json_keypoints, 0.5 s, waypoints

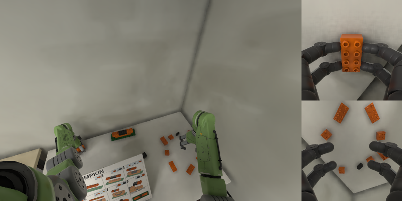R 460 -178 941, 0 0 -100, 0 100 0, 55, tips 18 -35 135, 18 35 135, -18 35 135, -18 -35 135. L 433 578 746, 0 0 -100, 67 75 0, 28, tips 18 21 131, 18 -23 131, -18 -23 131, -18 22 131. Base. Camera 115 12 1615, 72 9 -69, 13 -99 0
{"right": {"points": [460.4, -178.0, 1060.6, 460.5, -215.3, 940.6, 460.5, -140.7, 940.6], "thumb": [18.4, -35.2, 135.1], "index": [18.4, 35.4, 135.3], "middle": [-18.4, 35.4, 135.3], "ring": [-18.4, -35.4, 135.3]}, "left": {"points": [433.3, 578.5, 866.3, 449.2, 596.0, 746.2, 417.3, 560.3, 746.4], "thumb": [18.0, 21.1, 131.2], "index": [18.4, -22.9, 131.5], "middle": [-18.4, -22.6, 131.2], "ring": [-18.4, 22.1, 130.9]}, "base": [0.0, 0.0, 0.000]}

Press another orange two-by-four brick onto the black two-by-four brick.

{"right": {"points": [460.8, -177.8, 1060.5, 460.8, -215.2, 940.5, 460.8, -140.2, 940.6], "thumb": [18.4, -35.2, 135.0], "index": [18.4, 36.2, 135.5], "middle": [-18.4, 36.2, 135.5], "ring": [-18.4, -36.2, 135.5]}, "left": {"points": [458.0, 536.4, 897.5, 468.8, 547.7, 777.5, 446.6, 525.9, 777.5], "thumb": [18.5, 7.7, 122.8], "index": [18.4, -0.6, 118.2], "middle": [-18.4, -1.2, 118.4], "ring": [-18.4, 1.0, 118.7]}, "base": [-0.1, 0.1, 0.000]}
